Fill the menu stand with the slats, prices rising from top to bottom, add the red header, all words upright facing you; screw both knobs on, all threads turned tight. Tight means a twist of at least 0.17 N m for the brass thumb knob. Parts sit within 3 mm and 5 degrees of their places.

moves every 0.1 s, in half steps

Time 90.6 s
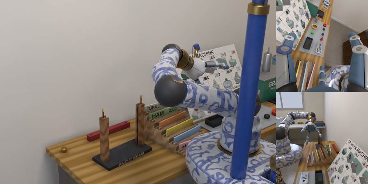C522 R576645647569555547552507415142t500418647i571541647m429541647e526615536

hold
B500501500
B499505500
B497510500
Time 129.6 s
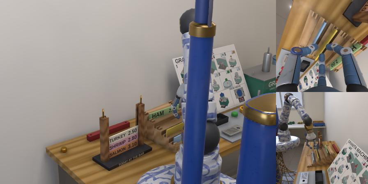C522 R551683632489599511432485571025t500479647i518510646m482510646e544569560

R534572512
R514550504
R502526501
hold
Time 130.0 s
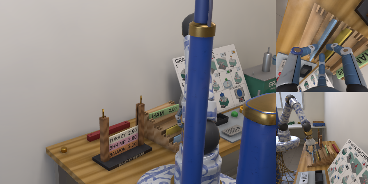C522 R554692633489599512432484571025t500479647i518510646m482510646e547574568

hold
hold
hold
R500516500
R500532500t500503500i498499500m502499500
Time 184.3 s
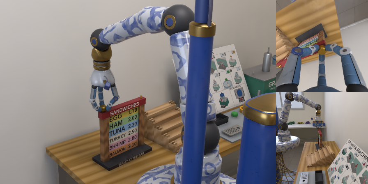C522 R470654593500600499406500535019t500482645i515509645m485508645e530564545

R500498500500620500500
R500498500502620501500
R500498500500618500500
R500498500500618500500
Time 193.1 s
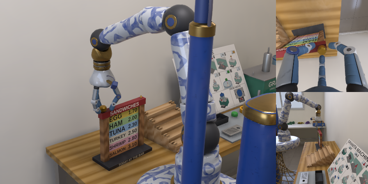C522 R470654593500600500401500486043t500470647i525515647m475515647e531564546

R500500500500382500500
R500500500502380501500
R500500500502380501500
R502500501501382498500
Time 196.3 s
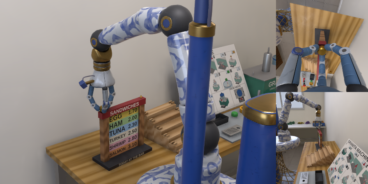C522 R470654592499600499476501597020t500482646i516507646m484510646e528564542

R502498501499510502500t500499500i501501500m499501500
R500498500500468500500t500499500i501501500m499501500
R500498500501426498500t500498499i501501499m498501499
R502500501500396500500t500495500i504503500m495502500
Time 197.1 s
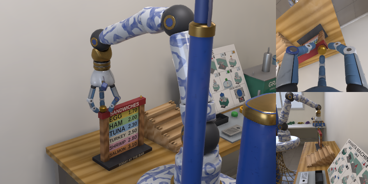C522 R470654593500600499403500526041t500471646i525514646m475515646e530564545

R501500498500380500500i501501501
R500500500500382500500
R500500500500382500500
R500500500500382500500
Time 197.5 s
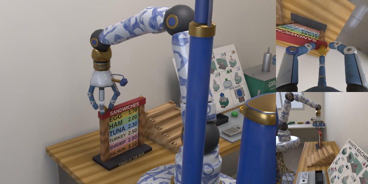C522 R470654593500600500420500441043t500471646i526515647m474515647e532564547

R500500500502380501500
R500498500502380501500
R500498500500382500500
R500500500500382500500t500502501i497498500m503498500e516504518
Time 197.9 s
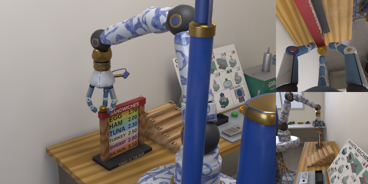C522 R470654592499600501496501400043t500471646i526515647m474515647e534565549

R500500500500382500500t500507501i492495500m508495500
R502500501500390500500t500512500i489494500m511493500
R500500500500430500500t500504499i496497499m504497499
Rt500510496i487493494m513492494
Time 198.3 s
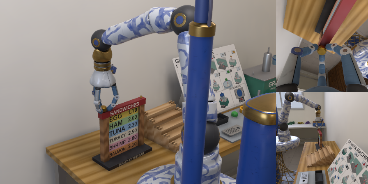C522 R470654593499600501564501424024t500480647i517510647m482510647e537566552

R500500500500496500500t500504500i497498500m501500500
R500498500t500507498i490494496m510494496
Rt500514494i481489489m520489489
R500500500500506500500t500520489i475485482m527485482
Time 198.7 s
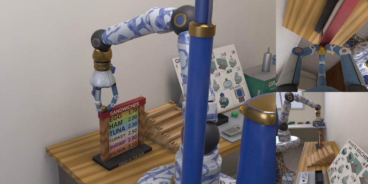C522 R470654592499600501566501425020t500482646i515509646m484509646e537566552

R500500500500530500500t500519490i476486484m525486484
R500498500500556500500t500518490i477486484m523486484
R500498500500568500500i476486484m523485484
R500498500502568501500t500519489i476485483m524484483
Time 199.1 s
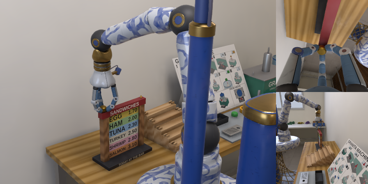C522 R470654592499600501536501407019t500482646i515509646m485510646e536565551

R500498500500568500500
R500498500500570500500
R499498502500570500500
R500498500500570500500
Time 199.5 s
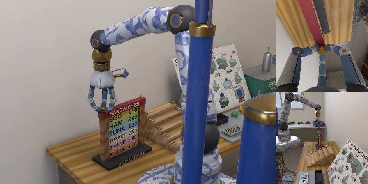C522 R470654592499600501485501401019t500482646i515509646m485509646e534565549

R502498501500570500500
R502498501500568500500
R500498500500568500500
R500498500500570500500
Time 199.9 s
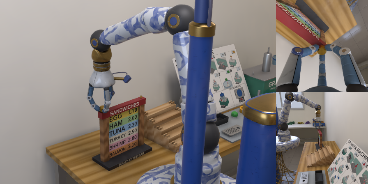C522 R470654592500600501438500422019t500482645i515509646m485509646e533564547

R502498501500570500500
R502498501500570500500
R502498501500568500500
R502498501500568500500m523483483
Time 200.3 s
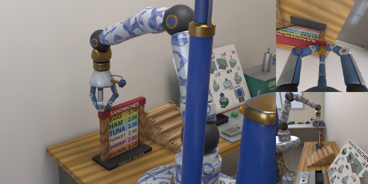C522 R470654592500600500407500463019t500482645i515509646m485510646e531564546

R502498501500570500500
R502498501500570500500
R502498501498570499500
R502498501498570499500
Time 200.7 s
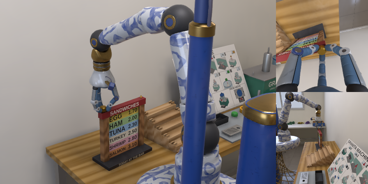C522 R470654592500600500401500515019t500482645i515509646m485509646e530564545

R502498501500568500500
R503498499500568500500
R503498499500570500500
R503498499500570500500
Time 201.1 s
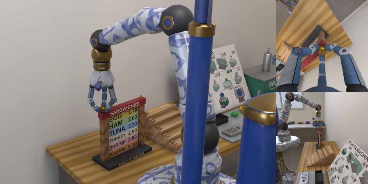C522 R470654593500600499422500563019t500482645i515509646m485509646e529564544

R503498499500568500500
R503498499500568500500
R503498499500570500500
R501498498500570500500
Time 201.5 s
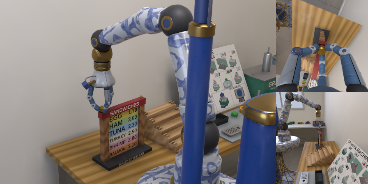C522 R470654593499600499464500593019t500482645i515509646m485509646e529564543

R501498498498570499500t500519490i475486483m522483484
R501498498498570499500
R501498498500568500500
R501498498500568500500
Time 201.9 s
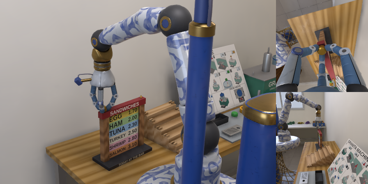C522 R470654593499600499515501599019t500482646i515509646m485509646e528564542

R501498498500570500500
R501498498500570500500
R501498498500568500500
R501498498500568500500
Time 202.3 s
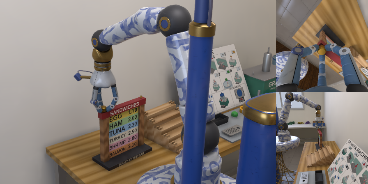C522 R470654593498600500562501578019t500482646i515508646m486509646e527563541

R501498498500570500500
R500498500500570500500m521481484
R498498499500570500500
R498498499500568500500
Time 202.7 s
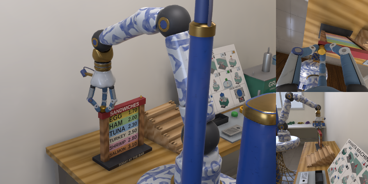C522 R470654593498600500593501537019t500482646i516507646m487511646e526563539

R500500500500482500500i473489483m519479484
hold
hold
hold
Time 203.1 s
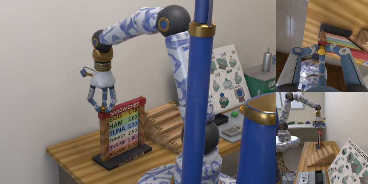C522 R470655593498600500590501544019t500482646i515508646m485509646e526563540

hold
R498500499500510500500t501522488i473487481m522480482
R498500499500518500500t501523487i471486480m524479480
R498500499500522500500i471486479
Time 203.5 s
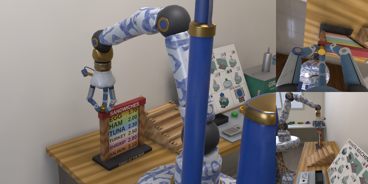C522 R470655593498600500593501537018t500482646i515508646m486509646e526563539

R498500499500524500500m524477479
R498498499500524500500
R498498499500522500500t501523486i469487478
R498500499500514500500m522475479
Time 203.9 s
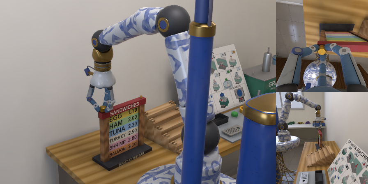C522 R470655592499600500598501522018t500482645i516507646m487510645e526563539

hold
Ri468488478m522474479
hold
Rt501519490i475489484m520481484
Rt500507497i491496496m506493496
Rt500499500i500500501m499500500
Ri500501500
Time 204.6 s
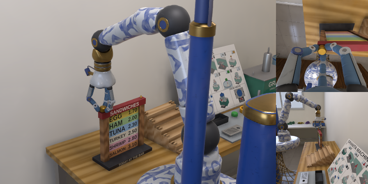C522 R470654592499600500598501521022t500481646i518507647m486512646e526563539

Rt500498500i500501500m498500500
R498500499500502500500t500498500i501501499m498500500
Rt500497500i502501499m497500500
R500500500t500499500
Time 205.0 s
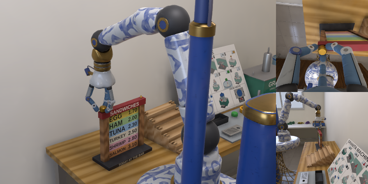C522 R470654592499600500598501520027t500478646i520509646m483513646e526563539

hold
R502496501t500499500i503502500m497501500
R500484500t500492500i507505500m492503500
R501468503t500496501i502503501m495501501
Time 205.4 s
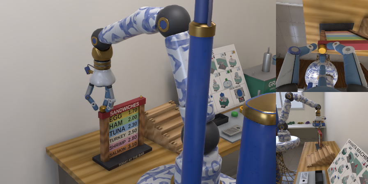C522 R470652592499600500598501520037t500473646i524512646m478514646e526563539

R503448512504492502500t500495501i503504501m494501501
R511434526509480504500
R519444552524452506500
R527462575538426508500t500499500
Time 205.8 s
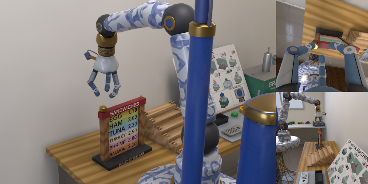C522 R472640601493599512589500545042t500471647i525514647m475515647e530561536

R531480585549412503500
R535490587556408496500
R534500588560410486500
R533508590564412482500
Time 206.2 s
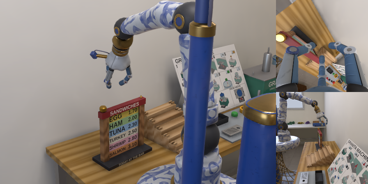C522 R479638621480588542541468585043t500470647i525515647m474515647e537559531

R533516590567416474500
R534520588570424469500
R531528585564436466500
R529534580555450469500
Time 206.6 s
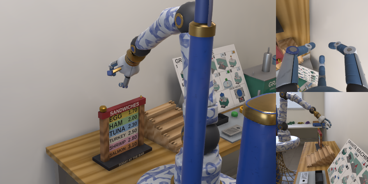C522 R485643641468568566486427567043t500470647i525515647m474515647e538560535

R524536560535470480500
R515532537516488494500
R506520516
R502508505
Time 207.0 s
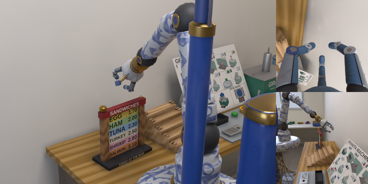C522 R488648648466562571476421557043t500470647i525515647m474515647e538562543

hold
hold
hold
B500495500
B500487500
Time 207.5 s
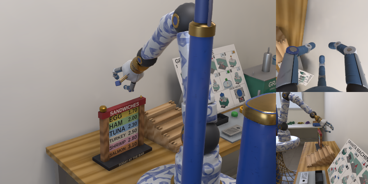C522 R488648648466562571476421557043t500470647i525515647m474515647e538562543

B500477500
B500468500
B500461500
B500455500
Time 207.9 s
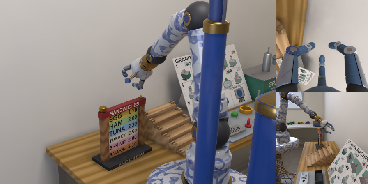C522 R499648656466562571476421557043t500470647i525515647m474515647e548562551

B500450500
B500446500
B500445500
B500446501
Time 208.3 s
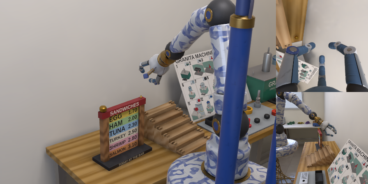C522 R517648670466562571476421557043t500470647i525515647m474515647e567562565

B500448501
B500452500
B500457500
B501464500
